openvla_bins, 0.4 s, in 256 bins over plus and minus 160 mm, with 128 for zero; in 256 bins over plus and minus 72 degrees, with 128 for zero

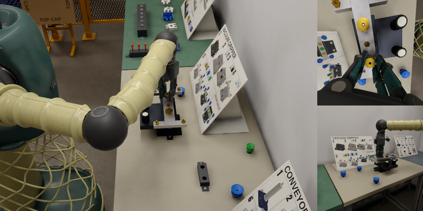R 35 -50 1411, 3 76 65, -92 -24 32, 25. Camera 1017, -3 -76 -65

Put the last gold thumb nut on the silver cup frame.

128 130 129 128 128 128 0
